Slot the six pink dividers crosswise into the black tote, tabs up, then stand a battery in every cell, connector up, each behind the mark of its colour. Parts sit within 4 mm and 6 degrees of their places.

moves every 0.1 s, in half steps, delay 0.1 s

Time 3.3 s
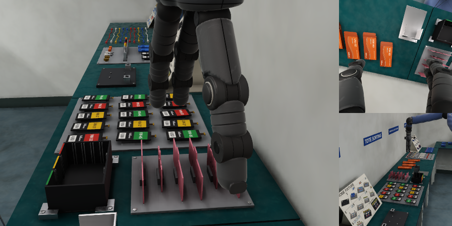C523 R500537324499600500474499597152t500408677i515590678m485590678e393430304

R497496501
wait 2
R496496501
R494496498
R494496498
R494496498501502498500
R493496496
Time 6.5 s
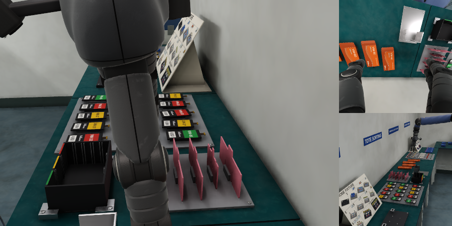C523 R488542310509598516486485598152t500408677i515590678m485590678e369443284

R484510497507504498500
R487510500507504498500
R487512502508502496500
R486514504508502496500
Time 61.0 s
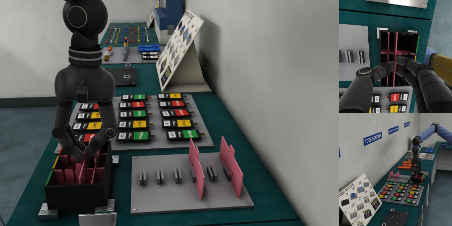C523 R452585396490599497401490492000t500490676i515509677m485509677e423469303

Rt500504499i500496499m500497499
Rt500499500i500501500m500501500
Rt500498500i500502500m500502500
Rt500497500i500503500m500503500
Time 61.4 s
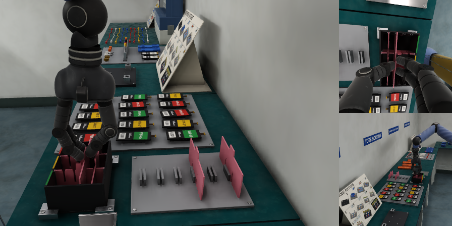C523 R452585396490599497401490492000t500489676i515510678m485510678e422469303

hold
Rt500498500
hold
hold
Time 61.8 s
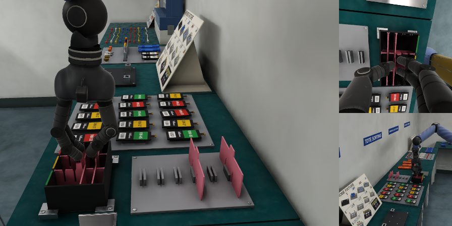C523 R452585396490599497401490492003t500487676i515513678m485513678e423469303

hold
R497490501
R501480503t500495500i500503500m500503500e493492496
R520468505t500495500i500504500m500504500e496482501
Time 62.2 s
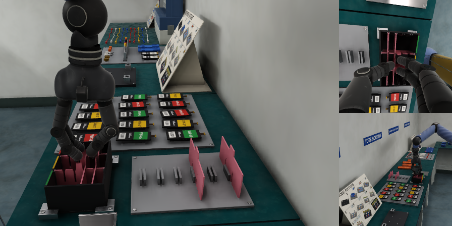C523 R452584396490599497401490492005t500486676i515513678m485513678e422468303

R544462507500498500500t500496501
R571474509
R589492511500500500500i500501500e530494531
R600500511i500501500e534494537
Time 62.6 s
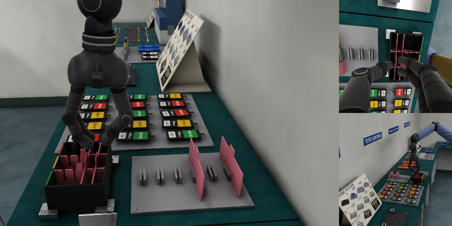C523 R461579397490599497401490491013t500481676i515517678m485517678e424465306

R600502511e536492542
R599500513501500498500m500501500e537492546
R597500512e538496549
R598500510e538500549
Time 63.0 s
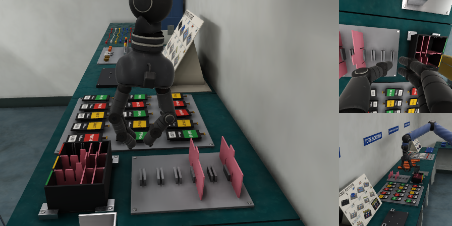C523 R485579400489599498401489491014t500481677i515518678m485517678e434462319

R598500510501498498500e539500553
R588502509e536502550
R571500507e530504542
R540498505e518504523
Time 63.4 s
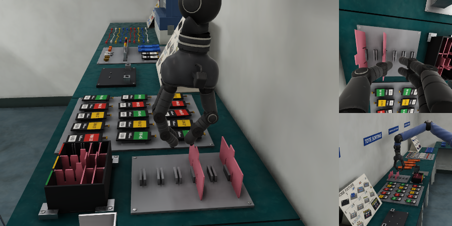C523 R503580401488599498401488490014t500481677i515518678m485518678e441462328

hold
R497498501
hold
hold
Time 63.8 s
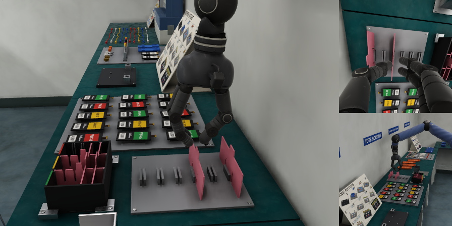C523 R509580402489599498401489490014t500481677i515518678m485518678e443462331

hold
R497496501
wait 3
R502512501500502500500
R504528501
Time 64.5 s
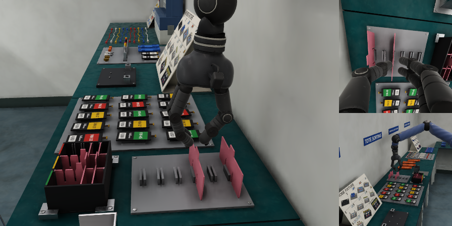C523 R509580402489599498401489491014t500481677i515518678m485518678e443462331

R502534501501502498500
R500528500
R496514501
R495504502500500500500
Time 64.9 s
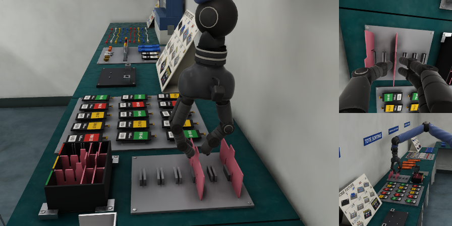C523 R510588401490599499401490492014t500481677i515518678m485518678e444466330

hold
Rt500505500i500496500m500497500
Ri500495500m500496500
Rt500505500i500495500m500496500
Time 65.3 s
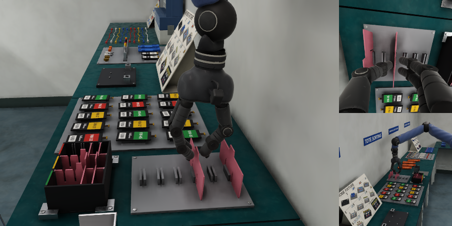C523 R510588402490599499401490492010t500483677i515516678m485517678e444466330

Rt500505500i500495500m500496500
Rt500505500i500495500m500496500
Rt500505500i500495500m500496500
Rt500501500i500499500m500495501
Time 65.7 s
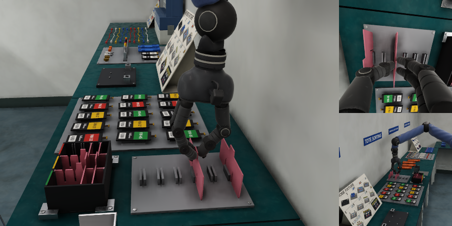C523 R510588402490599499401490492001t500488677i515511678m485512678e444466330

Rt500504498i500496498m500498499
Rt500511495i500491496m500493497
Rt500519491i500486494m500489494
R497490501t500520490i500485493m500487493
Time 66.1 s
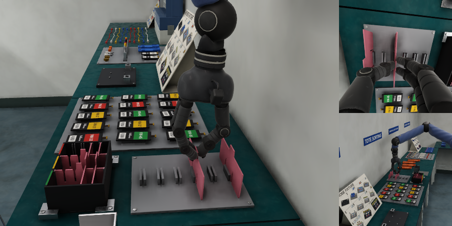C523 R510588402490599499401490492000t500490677i515510678m485511678e444466330

R497456501i500484493m500486493
R496420501e485464499
R477402500m500486494e475456492
R453408497e467460478
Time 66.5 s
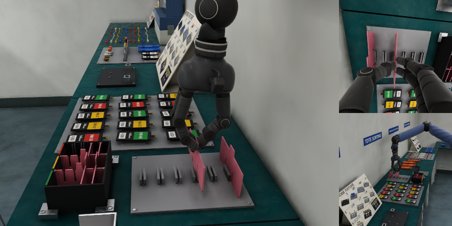C523 R509577401490599499401490492000t500491676i515510678m485510677e440459329

R422442493
R398478490
R383502490
R382504492e459518440
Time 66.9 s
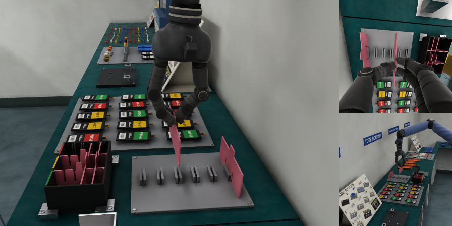C523 R495568400491600499401491492000t500491676i515510678m485510677e433457321

R382504492e458516443
R381502491e457518445
R381504491e460524449
R385504490e462524451
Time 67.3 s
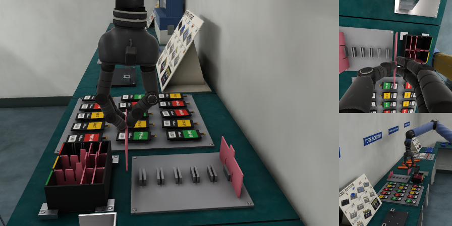C523 R467569398491600499401491492000t500491676i515510678m485510677e422461306

R395504492e464524456
R411502493e469522462
R446500498e482514477
R478498501
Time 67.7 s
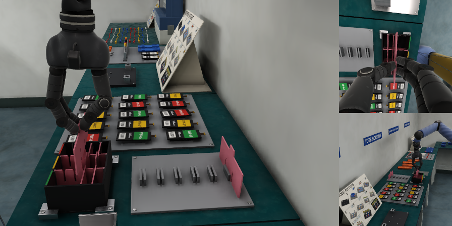C523 R449570396491600499401491492000t500491676i515510678m485510677e416464299

hold
hold
hold
hold
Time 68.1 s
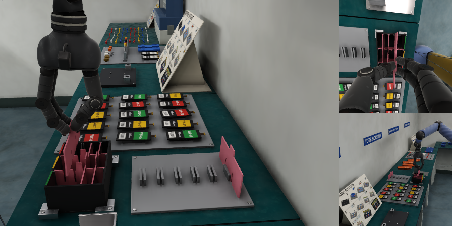C523 R447570396490599499401490492000t500491676i515510678m485510677e416464299

hold
hold
R497500501502500501500
R499504502
R500508500503502499500
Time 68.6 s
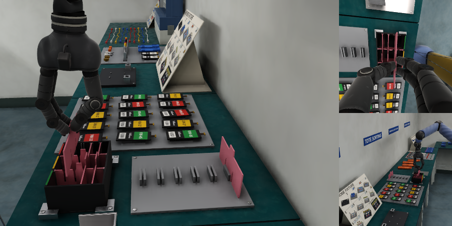C523 R447570396489599499401489492000t500491676i515510678m485510677e415465298

R500510500503502499500
R498508499504502499500
R497508501
R497508501
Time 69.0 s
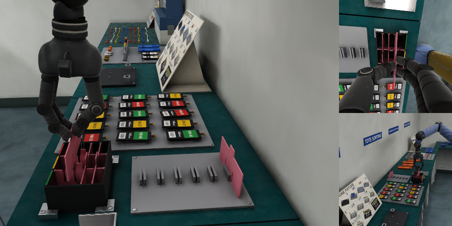C523 R447573396490599502401490493000t500491676i515510678m485510677e414467297

R497508501501500498500
R499504497
R498502493
R499502497498500499500
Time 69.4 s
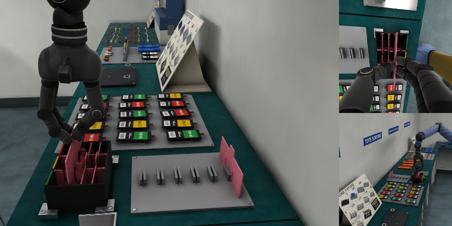C523 R447575395490600502401491493000t500491676i515510678m485510677e414469296

R499506504494500500500
R497508508494500500500
R497508508494500500500
R496506507494500498500
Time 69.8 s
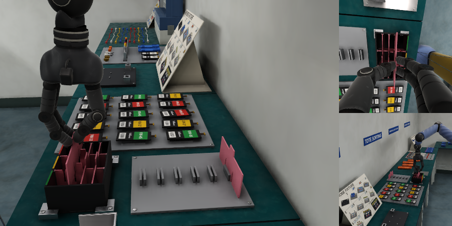C523 R447577396490600499401490493000t500491676i515510678m485510677e417468299

R496502505
hold
hold
R497512501
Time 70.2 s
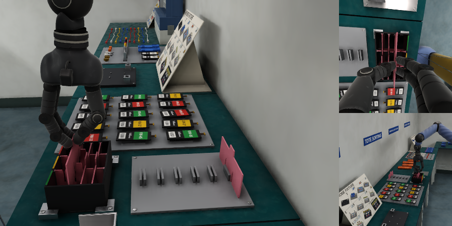C523 R447577396491600497401491493000t500491676i515510678m485510677e418467300

R497528501e504512499
R497534501e506514500
R499528504e505516498
R497516503e501514496
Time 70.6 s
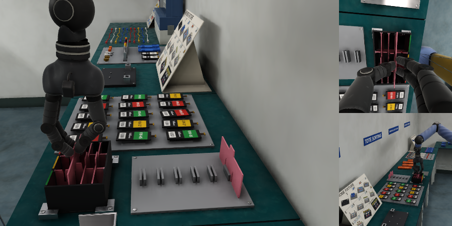C523 R447584396491600497401491493000t500491676i515510678m485510677e420469301

hold
hold
R497496501
Rt500514494i500487495m500489496
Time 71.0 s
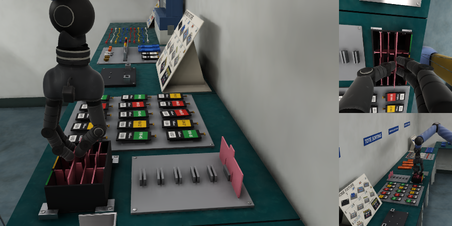C523 R447585396491600497401491493000t500491676i515510678m485510677e420469301

Rt500505498i500496499m500496499
Rt500499500i500501500m500501500
Rt500498500i500502500m500502500
Rt500497499i500503499m500503499
Rt500497499i500503499m500503499
Rt500497500m500503500
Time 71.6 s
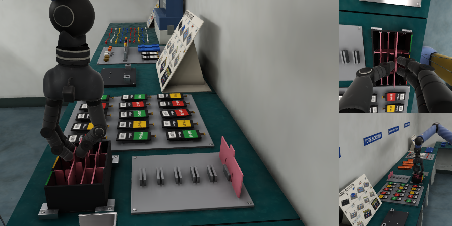C523 R447585396491600497401491493002t500488676i515513678m485513677e420469301

Ri500502500m500500501
Rm500499500
Rt500498501
hold
Rt500497501
hold
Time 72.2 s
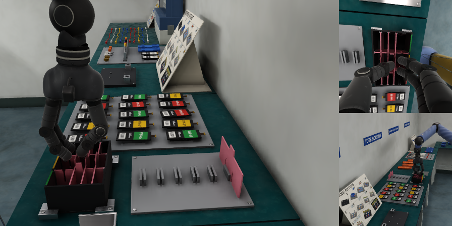C523 R447585396491600497401491493005t500487676i515515678m485514677e420469301

hold
R499490502t500497501
R501482503t500492501i500503500m500503500
R522470503t500494500
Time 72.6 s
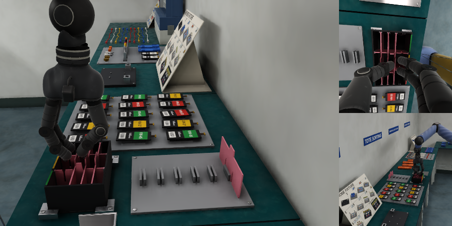C523 R447584396491600497401491493007t500484677i515515678m485514677e420469301

R547462505t500497500m500503501
R573472510t500501500e518482523
R591490512t500501500e529484533
R602500511502500501500e536492542
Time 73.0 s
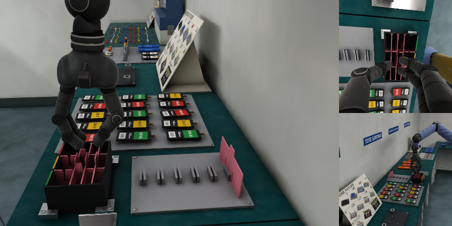C523 R459578397491600497401491493014t500481677i515518678m485517678e424465306

R604500510e536494542
R602500510501498498500e538494545
R602500511e540494550
R602500511e541498552
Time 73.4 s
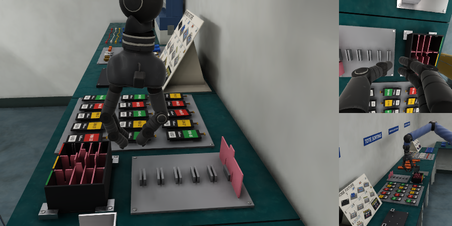C523 R482579399489599498401489492014t500481677i515518678m485517678e433462316

R602500511501500498500e541498554
R602500511
R602500511501498498500
R602500511
